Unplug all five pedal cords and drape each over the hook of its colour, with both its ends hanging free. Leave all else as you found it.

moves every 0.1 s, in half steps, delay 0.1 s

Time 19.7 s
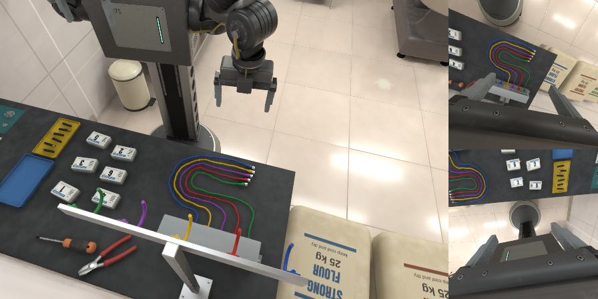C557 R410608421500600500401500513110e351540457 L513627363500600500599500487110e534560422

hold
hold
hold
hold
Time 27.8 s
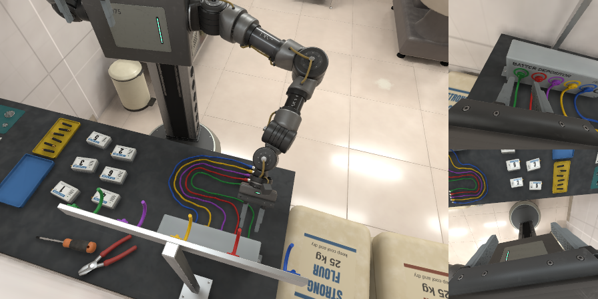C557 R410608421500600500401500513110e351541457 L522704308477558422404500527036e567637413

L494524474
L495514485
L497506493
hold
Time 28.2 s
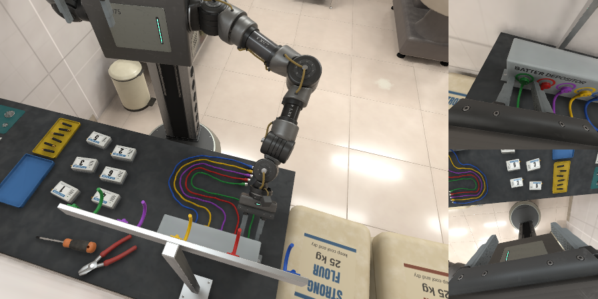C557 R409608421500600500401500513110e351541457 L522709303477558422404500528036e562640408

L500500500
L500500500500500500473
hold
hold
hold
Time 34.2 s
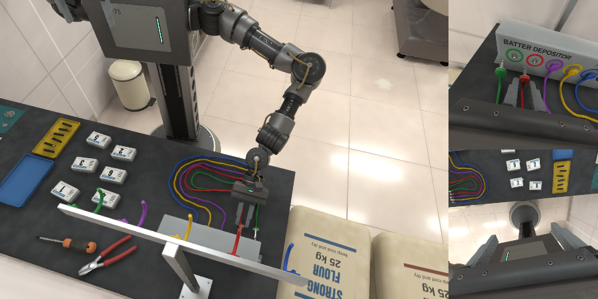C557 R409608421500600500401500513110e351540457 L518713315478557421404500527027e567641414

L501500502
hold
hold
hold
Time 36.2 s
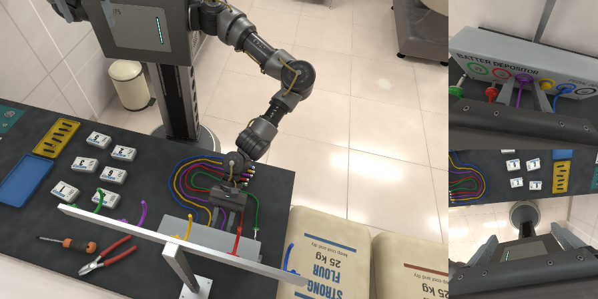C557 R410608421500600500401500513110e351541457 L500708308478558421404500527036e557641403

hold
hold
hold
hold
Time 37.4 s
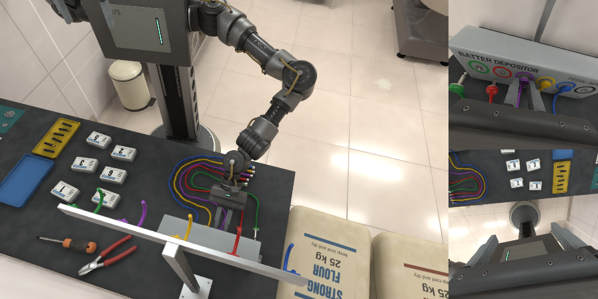C557 R409608420500600500401500513110e351541457 L500709310478557421404500527018e559641405

L529516537
L524522513
L518522500502500499518
L509518496
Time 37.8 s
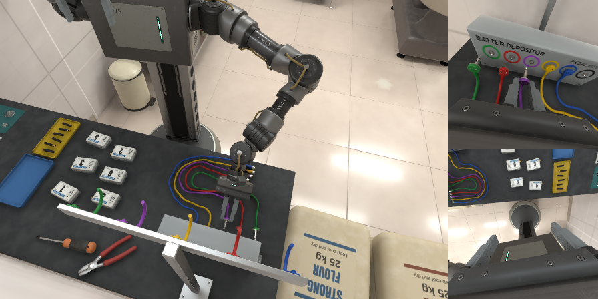C557 R410608422500600500401500513110e351541457 L506710318478557421404500527018e564642411

hold
L503502501
hold
L500500500
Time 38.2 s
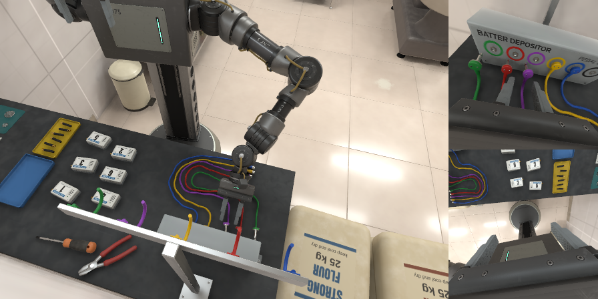C557 R410608421500600500401500513110e351541457 L507713318478558421404500527036e564642411

hold
hold
hold
hold
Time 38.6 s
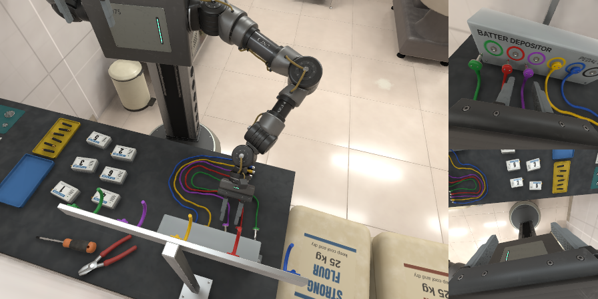C557 R410608421500600500401500513110e351541457 L507713318478558421404500527036e564642411

L496490511
L484480518
L458468520
L435462513e482482475
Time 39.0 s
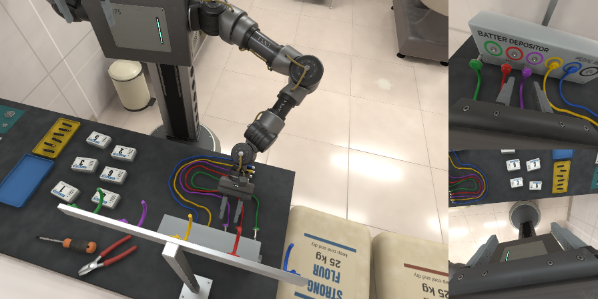C557 R410608421500600500401500513110e351541457 L506711320478558421404500527036e565642412

L426470493e465488459
L435486471e458496453
L454506460500500500500e458506458
L475512456e465510468
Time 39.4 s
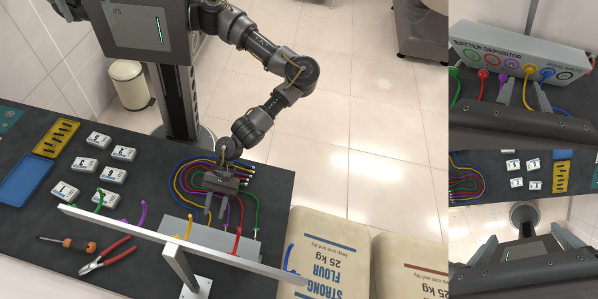C557 R409608421500600500401500513110e351541457 L493706319478558421404500527036e559640405

L489514468e474506477
L494510478e482504484
L498504490e493504494
Le497506499
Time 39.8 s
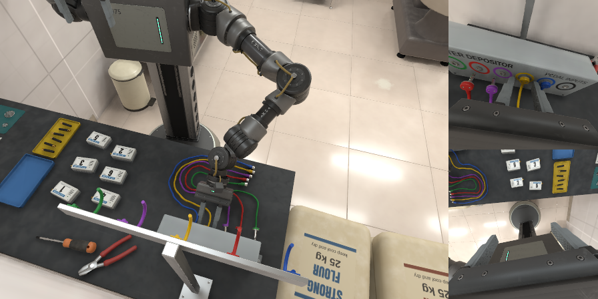C557 R410608421500600500401500513110e351541457 L489708312478558421404500527036e554641400

L500500500
L500500500500500500473
hold
hold
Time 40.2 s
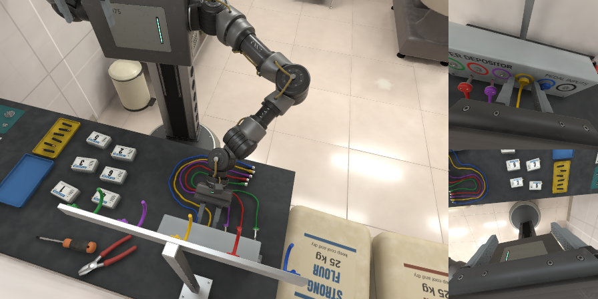C557 R410608421500600500401500513110e351541457 L489708311478558421404500527036e553641400

hold
hold
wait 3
L502498510
L506498522
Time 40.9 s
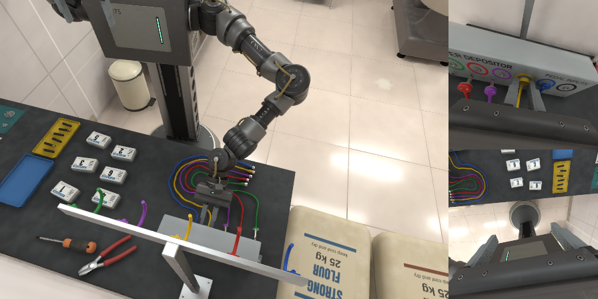C557 R410608421500600500401500513110e351541457 L489709311478558421404500527018e553641400

L511498541
L516500557
L523508553
L529516537
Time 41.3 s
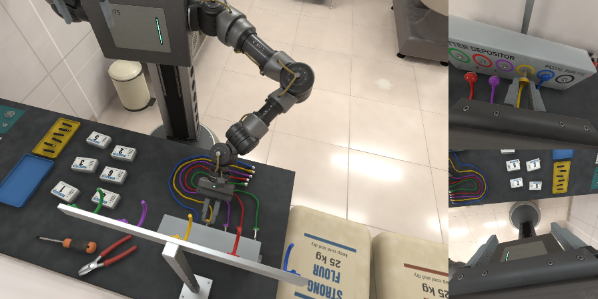C557 R409608421500600500401500513110e351541457 L491709318478558421404500527018e557642403

L524522513
L518522500500500500518
L509516496
L504512500
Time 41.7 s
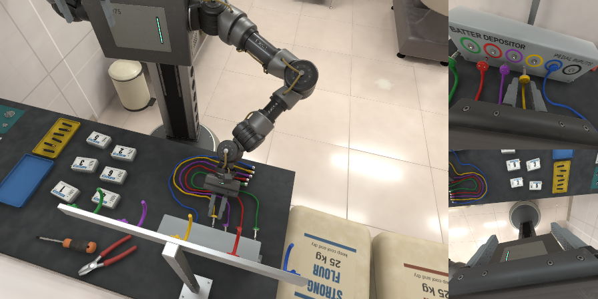C557 R410608421500600500401500513110e351540457 L496712321478557421404500527028e561643407

hold
L501500502
hold
hold
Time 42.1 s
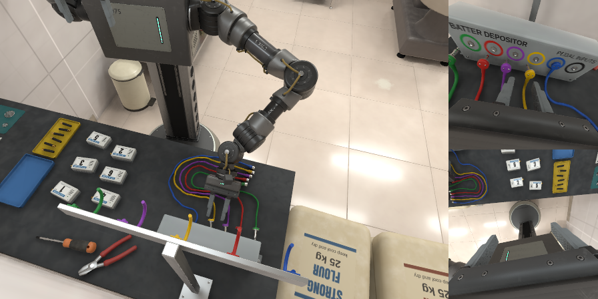C557 R410608421500600500401500513110e351541457 L496713321478557421404500527036e561644407

hold
hold
hold
L494490511
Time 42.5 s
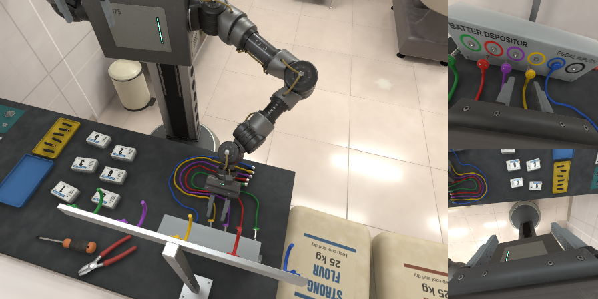C557 R410608421500600500401500513110e351541457 L496713321478557421404500527036e561644407

L484480518
L461468521e492482488
L437462512e472482469
L426470493e456484454
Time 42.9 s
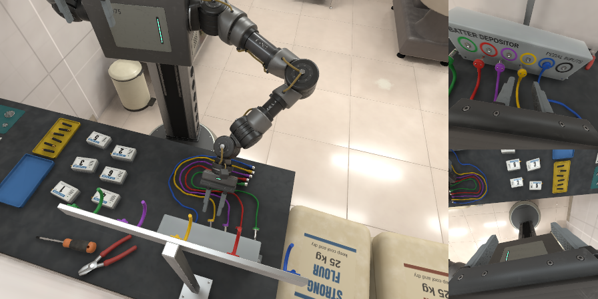C557 R410608421500600500401500513110e351541457 L491708324478557421404500527036e561642407

L434488472e448494451
L456506459e453506460
L476514458
L491514467
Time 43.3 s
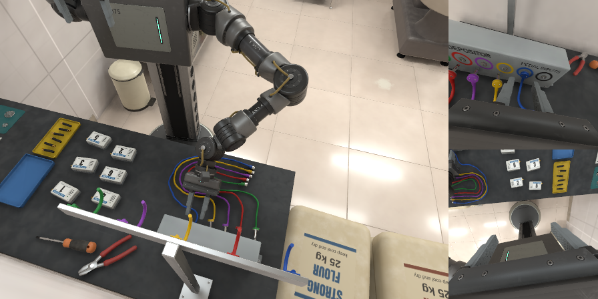C557 R409608421500600500401500513110e351541457 L479707318478557421404500527036e552640398

L494508478500500500500
hold
L498500496
hold
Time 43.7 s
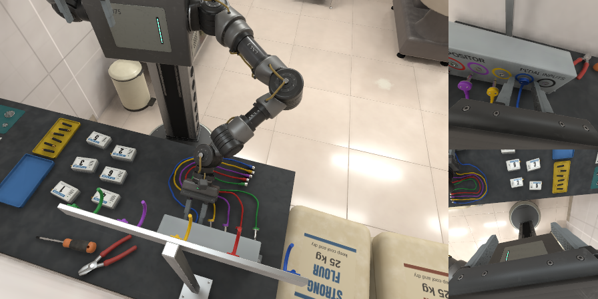C557 R410608421500600500401500513110e351541457 L478708315478557421404500527036e548642396

L500500500500500500473
L500500500
hold
hold
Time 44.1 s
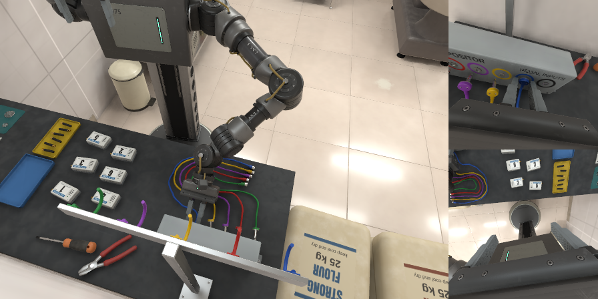C557 R410608421500600500401500513110e351541457 L478708314478557421404500527019e548642396

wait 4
L502500510
L506500522
L511500541
L516500557
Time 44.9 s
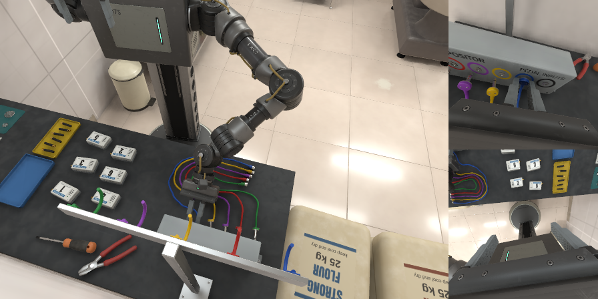C557 R409608420500600500401500513110e351541457 L478708315478557421404500527018e549642396

L523508553
L529518537
L526522512
L516522501502500499518
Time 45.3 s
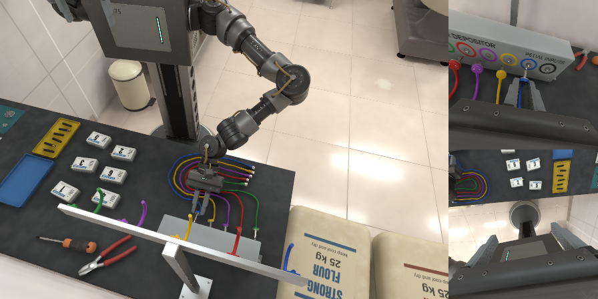C557 R410607422500600500401500513110e351541457 L483709324478557421404500527018e555643401

L510516498
L505512502
L503502501
hold
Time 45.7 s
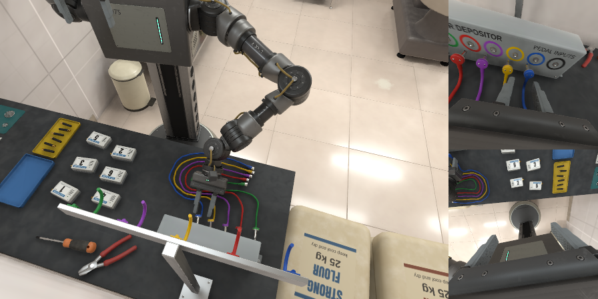C557 R409608421500600500401500513110e351541457 L485713324478558421404500527036e556644402

hold
hold
hold
hold
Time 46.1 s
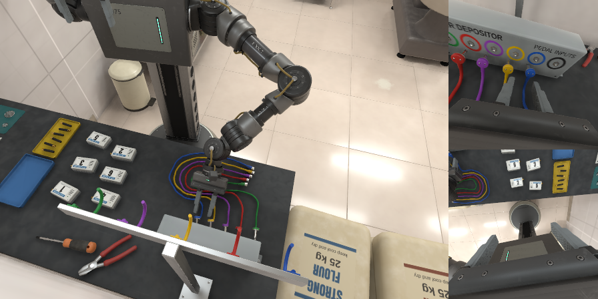C557 R410608421500600500401500513110e351541457 L485713324478558421404500527036e556644402

hold
L492492506503502496500
L484482512509504491500
L470468525516508486500
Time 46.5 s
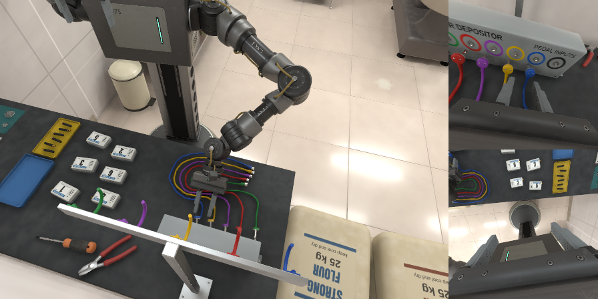C557 R410608421500600500401500513110e351541457 L485713324478558422404501527036e556644402

L463462539522512481488e470438464
L464470555526514479500
L473484564528516476500
L477500573528516476500
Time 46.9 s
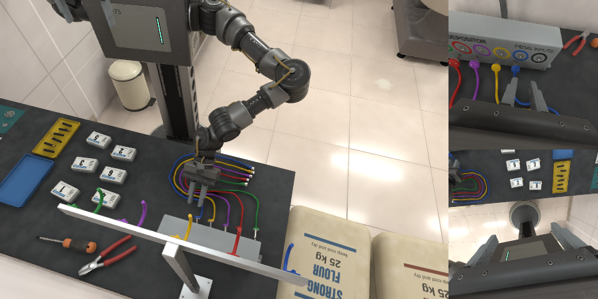C557 R410608421500600500401500513110e351541457 L478706332480570432407508535024e550634396

L479506576529516477500
L480510580530518479500
L481510582530518479500
L481510582530518479500e450466473
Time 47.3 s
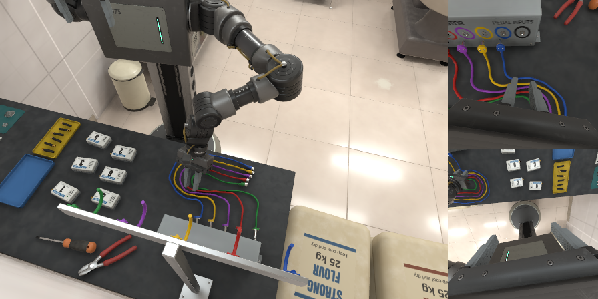C557 R410608421500600500401500513110e351541457 L474707347485584448413514548024e542627391

L479508583531520481500e450470475
L479508583530520484500e452474478
L479508583531520486500
L479508583531522486500e451478481
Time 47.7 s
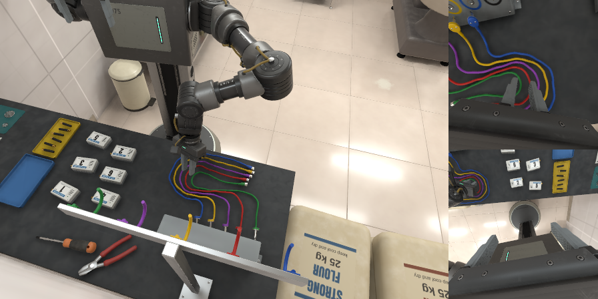C557 R409608421500600500401500513110e351540457 L471708363491594467422514562024e533621386

L479506583532522487500e448470483
L480506580532520487500e450472484
L482506575531520490500e456486487
L487504557523516493500
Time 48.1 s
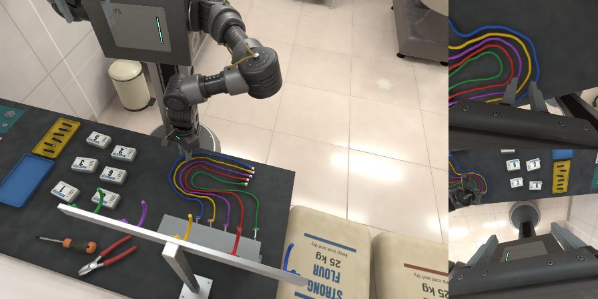C557 R410608421500600500401500513110e351540457 L467710379497599488433507574024e524616383

L492504539516510497500
L496502520
hold
hold
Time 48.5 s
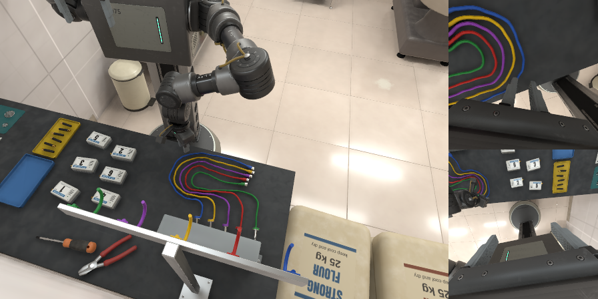C557 R410608421500600500401500513110e351541457 L465710388500600500439500580024e520616382

hold
L493510494
L486522489500498500500
L482536484
L479546483500498500500
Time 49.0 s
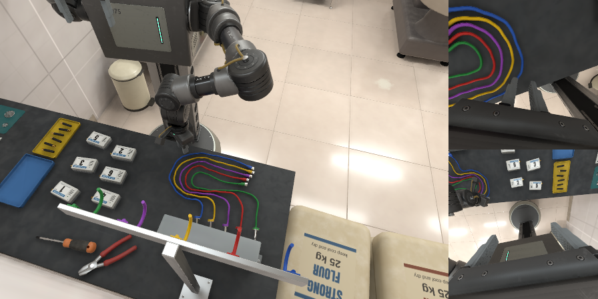C557 R410608421500600500401500513110e351541457 L464712387500600500439500579024e518617381

L487542491500498500500
L494530496
hold
hold
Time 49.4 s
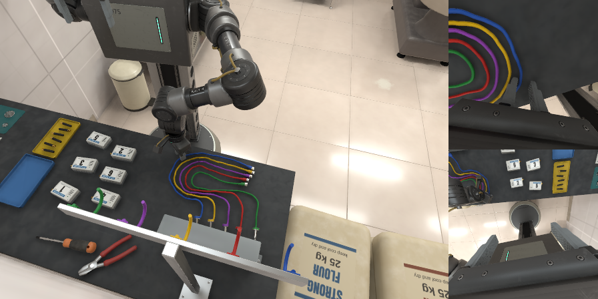C557 R409608421500600500401500513110e351540457 L461720384500600501438500578024e515624379

L500500500
L500500500500500500476
hold
hold
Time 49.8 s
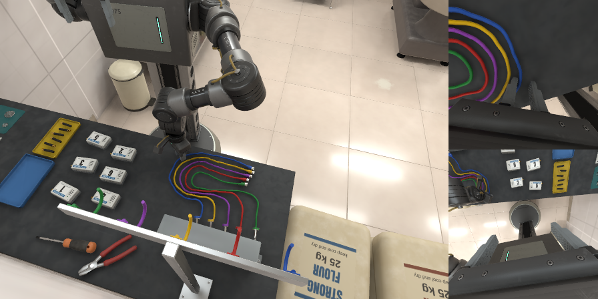C557 R410608421500600500401500513110e351541457 L461721385500600500438500578024e515624379

hold
hold
hold
hold
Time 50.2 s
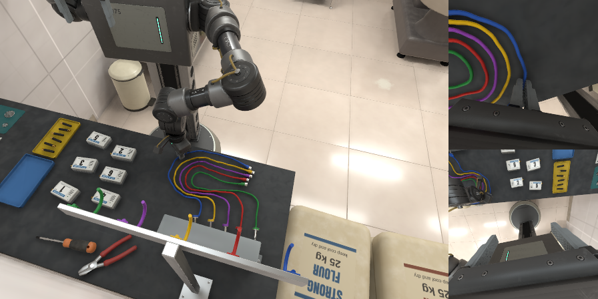C557 R410608421500600500401500513110e351541457 L461721385500600500438500578005e515624379

hold
L500484500496494500500
L501466497492488502500
L503442488485480505500
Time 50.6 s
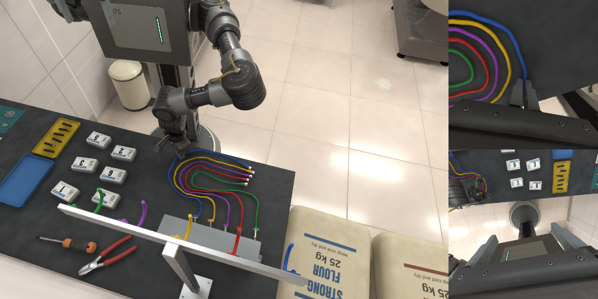C557 R410608421500600500401500513110e351541457 L461719384500600499436501577005e515624379

L510426475481472507500
L515416462480468509500e536434521
L517414452478466510500e538432524
L520416449479466512500
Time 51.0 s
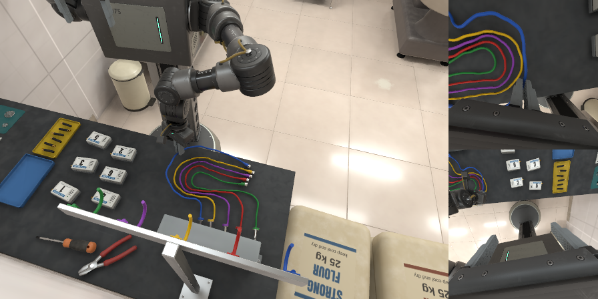C557 R410608421500600500401500513110e351540457 L463704379496599485422506563005e520613382

L522418448479466512500e540436532
L520418449480468514500e537432536
L520416449479468517500e536440538
L518416449479470517500e541456536
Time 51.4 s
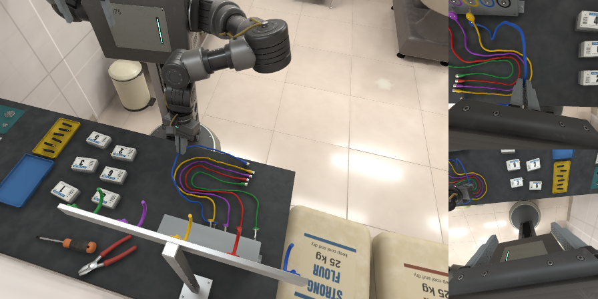C557 R410608421500600500401500513110e351541457 L467687368491595470409505542005e528600388

L520416449480470518500e541466536
L522416448481470520500e539470537
L522416448481470520500
L520414449482470522500
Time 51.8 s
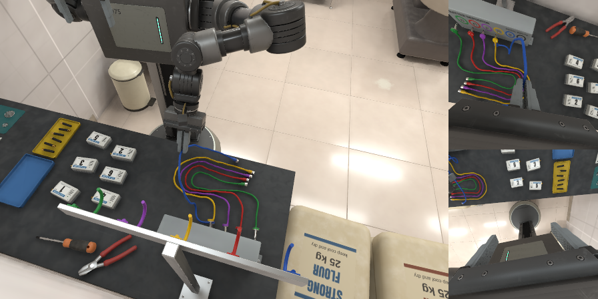C557 R410608421500600500401500513110e351541457 L471670358487588455402496521005e536592396

L518414449482470522500
L520416449481472525500
L522418448481474526500
L527422445481474526500
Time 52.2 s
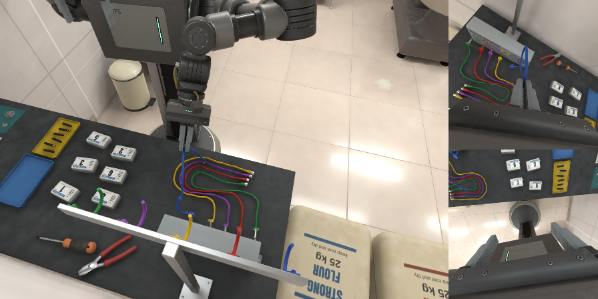C557 R409608421500600500401500513110e351541457 L475653347484579442402482503005e543589402

L529424444482474528500e531498528
L533428443482476528500e532504527
L535432444481478529500
L540436439481478531500
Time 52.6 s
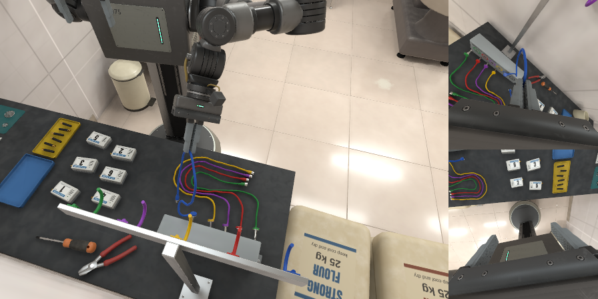C557 R410608421500600500401500513110e351541457 L481638336480568430408462489005e550589407

L544440437482478533500
L547446436484480532500
L549448435484480532500
L552452431483482534500
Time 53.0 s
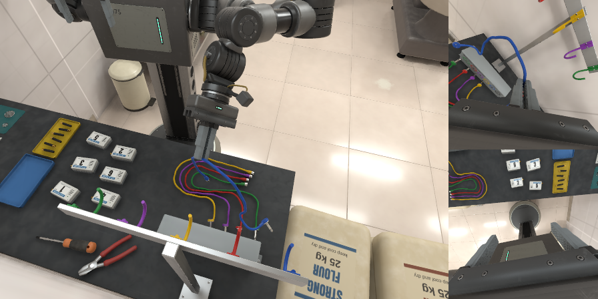C557 R410608421500600500401500513110e351541457 L490626323477555420421441482005e556594411

L554454431483484534500
L558458431483486534500
L558458431484486536500
L560458430482486537500
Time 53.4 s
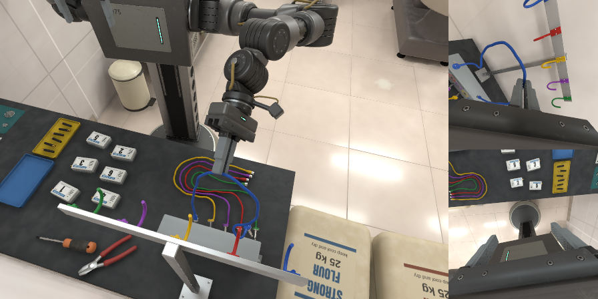C557 R410608421500600500401500513110e351541457 L501617308475541412440422481005e561600412

L558458431484488536500
L557460429484490536500
L554462426485492534500
L543472427488496526500
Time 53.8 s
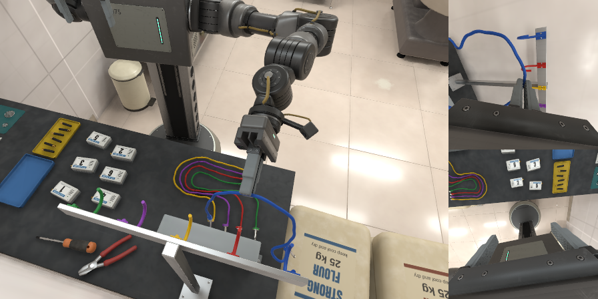C557 R410608421500600500401500513110e351541457 L513609294474525407464408486005e562606411

L532480427492498517500
L519490433495498509500e462496462
L513496439
L508502443
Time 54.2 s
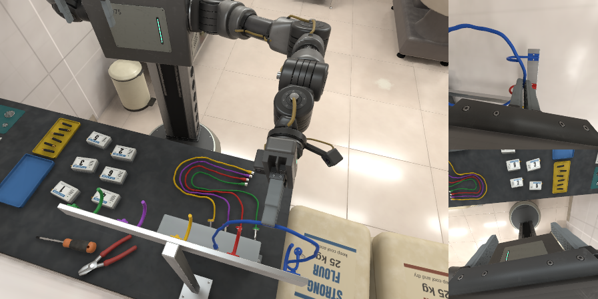C557 R410608421500600500401500513110e351541457 L520606279474518405474404489005e557608405

L508512446
L506532462
L503550479
L501548493
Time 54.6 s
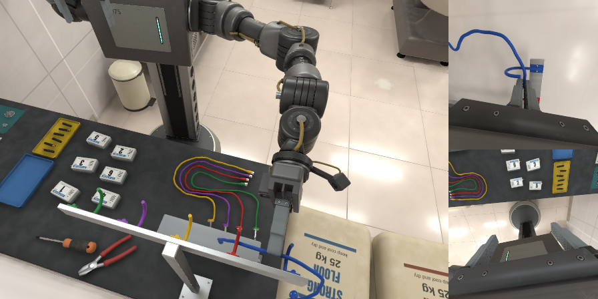C557 R409608421500600500401500513110e351541457 L521610270474518405474404489005e548609397

L500534500
L499516503
hold
hold
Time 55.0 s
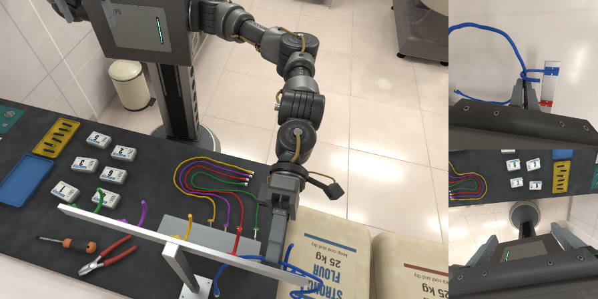C557 R410608421500600500401500513110e351541457 L521616269474517405474404490005e549613397

hold
hold
hold
hold
